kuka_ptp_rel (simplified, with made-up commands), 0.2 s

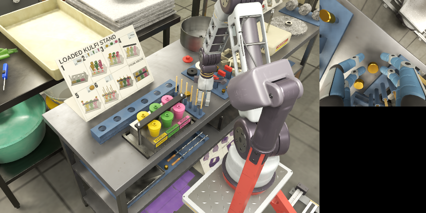R joints 34 40 119 1 21 -162, 628 -263 24, 0 1 -100, -61 79 0, 36, tips 19 -26 146, 18 26 146, -18 26 146, -18 -26 146. Torso joints 503. Camera 36 609 992, 51 -50 -70, -70 -72 0

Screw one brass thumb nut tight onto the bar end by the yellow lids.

PTP_REL {A1 0.04, A2 0.43, A3 -0.06, A4 0.01, A5 -0.37, A6 -0.05}
GRIP(26.7)
SET_thumb({thumb_x 0.0, thumb_y 4.3, thumb_z 0.0})
SET_index({index_x 0.0, index_y -4.6, index_z 0.1})
SET_middle({middle_x 0.0, middle_y -4.1, middle_z 0.1})
SET_ring({ring_x 0.0, ring_y 4.0, ring_z 0.0})
